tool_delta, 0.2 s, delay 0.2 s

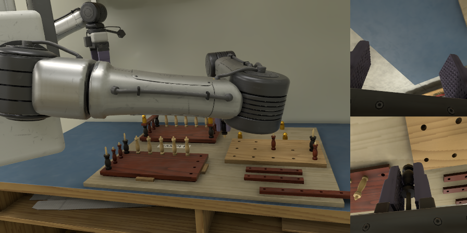R 118 273 858, 1 100 0, 95 -1 -30, 16. L -285 86 1184, 0 100 0, 46 0 -89, 94. Base. Camera 379, -2 26 96, 100 8 0

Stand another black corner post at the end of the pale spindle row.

R458439514501499500484 L500500500 B500500500
